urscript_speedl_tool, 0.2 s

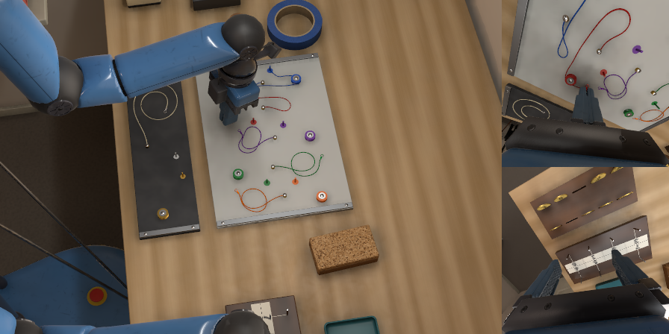R -34 1279 317, 0 100 0, 7 0 100, 94. L -71 1346 839, -15 99 -8, 52 1 -86, 2. Base. Camera 1372, -2 88 48, 100 2 0

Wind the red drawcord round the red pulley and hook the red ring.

speedl(in_tool([0.000, 0.000, 0.000, 0.00, 0.00, 0.00]), a=5) # right
rq_move(0) # right
speedl(in_tool([0.059, 0.060, -0.041, 0.02, 0.00, 0.12]), a=5) # left
rq_move(255) # left
set_base([0.000, 0.000, 0.00])
